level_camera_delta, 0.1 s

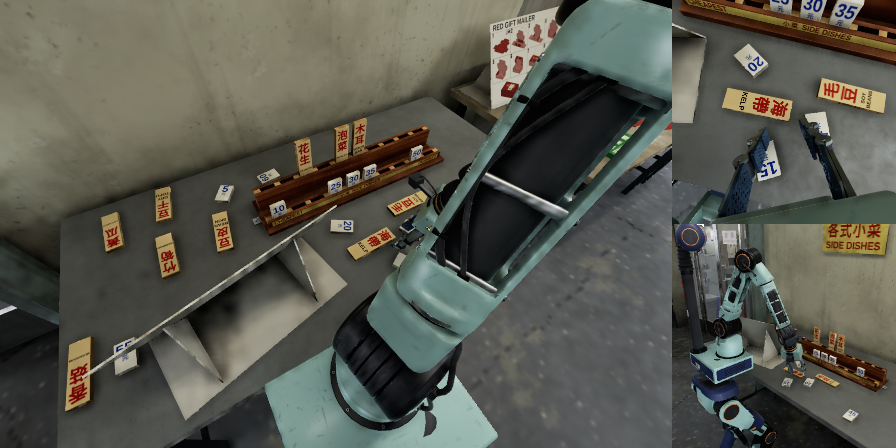R 174 600 423, -26 92 28, 53 -11 84, 54. Base. Camera 1459, 0 80 60, 100 0 0

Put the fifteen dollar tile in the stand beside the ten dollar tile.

R493493497515497526505 B500500500
